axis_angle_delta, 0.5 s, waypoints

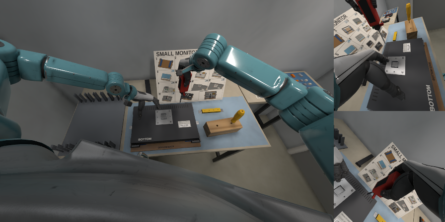R 508 53 282, 0 0 -100, 86 50 0, 36, tips 14 21 124, 21 72 125, 4 72 126. L 378 191 145, -30 -17 -94, -80 58 15, 96, tips 16 13 123, 21 -106 124, 4 -106 126. Base. Head 16 58. Camera 100 19 663, 51 14 -85, 27 -96 0

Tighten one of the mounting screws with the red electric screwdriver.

right position: 0.0 -0.1 0.1; rotation: 0.67 -0.72 -0.16 0.1; gripper: 2.1; thumb: 0.2 2.9 -0.9; index: 0.0 -1.8 -0.5; middle: 0.1 -1.2 -0.4
left position: 0.0 -0.1 0.0; rotation: 0.90 0.24 -0.37 0.1; thumb: 0.0 0.0 0.0; index: 0.0 0.0 0.0; middle: 0.0 0.0 0.0
base: -6.0 7.6 4.7
